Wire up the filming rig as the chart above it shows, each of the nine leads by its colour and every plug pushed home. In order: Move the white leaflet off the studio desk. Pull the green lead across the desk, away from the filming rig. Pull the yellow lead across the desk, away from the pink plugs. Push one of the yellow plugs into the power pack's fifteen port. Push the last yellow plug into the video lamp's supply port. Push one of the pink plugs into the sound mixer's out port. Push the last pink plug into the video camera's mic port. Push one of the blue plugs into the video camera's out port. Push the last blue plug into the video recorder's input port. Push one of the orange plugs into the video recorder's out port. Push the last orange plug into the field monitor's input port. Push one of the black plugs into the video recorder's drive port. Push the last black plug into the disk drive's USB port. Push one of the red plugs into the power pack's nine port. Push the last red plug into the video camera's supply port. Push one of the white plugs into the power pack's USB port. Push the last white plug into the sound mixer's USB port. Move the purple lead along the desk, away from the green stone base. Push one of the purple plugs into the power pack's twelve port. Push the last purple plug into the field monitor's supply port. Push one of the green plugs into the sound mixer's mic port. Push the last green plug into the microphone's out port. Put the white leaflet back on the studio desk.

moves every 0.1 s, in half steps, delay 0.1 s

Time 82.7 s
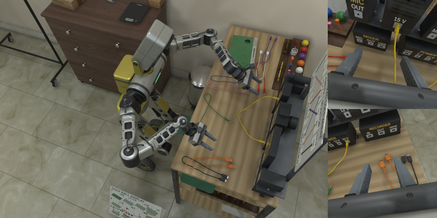C558 R541822397575557468460500408045e442787372 L613826485578557474467501405075e550800568

L451574578499490503500
L454570574501490502500
L462558560501492502500
L472542543500494500500
L485522523
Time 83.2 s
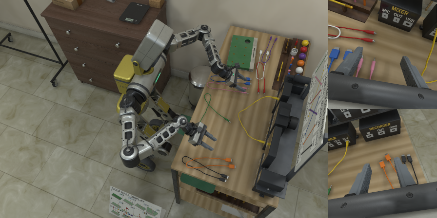C558 R541822397575557468460500408045e442787372 L600844505580557480476500403075e542808586

L495508509
hold
hold
L516528496500502500460
L529552491500506500460
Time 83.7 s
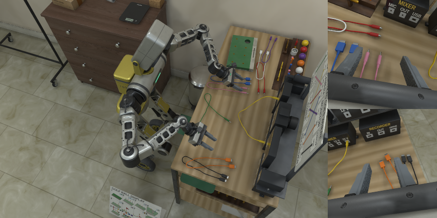C558 R541822397575557467460500408045e442787372 L598847508580557481477500403075e540809588

L529566491501506502460
L523564493500504500483
L513552495e503514490
L504536499500502500500
L500516500
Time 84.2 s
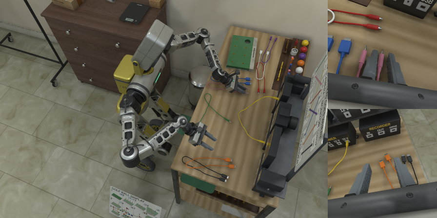C558 R541822397575557467460500408045e442787372 L604863506579557478473500404019e541814585

hold
hold
L500500500500500500481
hold
hold
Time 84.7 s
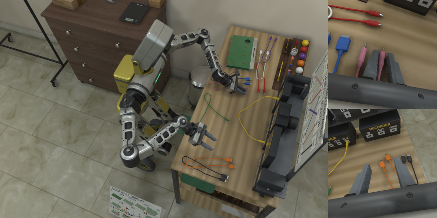C558 R541822397575557467460500408045e442787372 L604865506579557478473500404009e541815585

hold
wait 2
L494478502
L490456502
L501448487500502500500
L522458468500504500500
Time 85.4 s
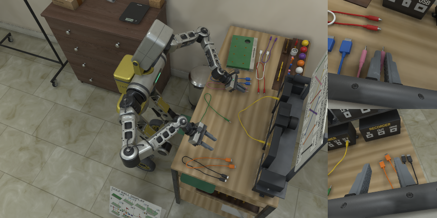C558 R541822398575557467460500408045e442787372 L603859506579557478473500404009e541813586

L553474449500508500500
L580488440500512500500
L591498447500514500500
L588502456500514500500
L573506467499510498500
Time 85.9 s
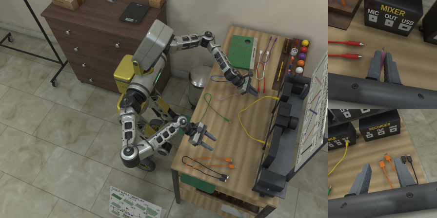C558 R541822397575557467460500408045e442787372 L621854492576558471464501407009e547811574

L555510476
L545512482
L537512485
L520508492
hold
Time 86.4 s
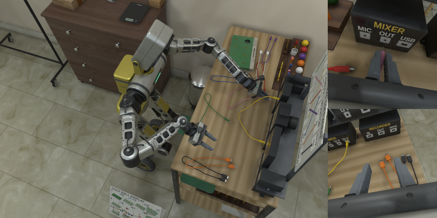C558 R541822397575557467460500408045e442787372 L635857486576557468461500408009e550811561

hold
L500500500
L502500499
L510500494
L520500490
